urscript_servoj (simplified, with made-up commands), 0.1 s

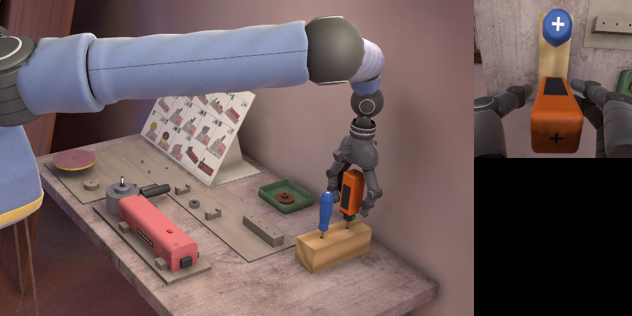R joints 107 49 -125 85 -70 13 45, 824 -493 143, -3 0 -100, 18 98 0, 61, tips 0 -45 176, 15 38 178, -15 39 178. Torso joints 779. Base. Camera -509 -1361 1026, 65 62 -45, 71 -71 5
servoj([1.8601, 0.8568, -2.1832, 1.4849, -1.2180, 0.2297, 0.7856])
rq_move(152)
set_thumb([0.000, -0.045, 0.176])
set_index([0.015, 0.038, 0.178])
set_middle([-0.015, 0.039, 0.178])
set_torso([0.779])
set_base([0.000, 0.000, 0.0000])

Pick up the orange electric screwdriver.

servoj([1.8543, 0.8618, -2.1809, 1.4898, -1.2085, 0.2206, 0.7875])
rq_move(158)
set_thumb([0.000, -0.042, 0.176])
set_index([0.015, 0.041, 0.178])
set_middle([-0.015, 0.041, 0.178])
set_base([0.000, 0.000, -0.0004])
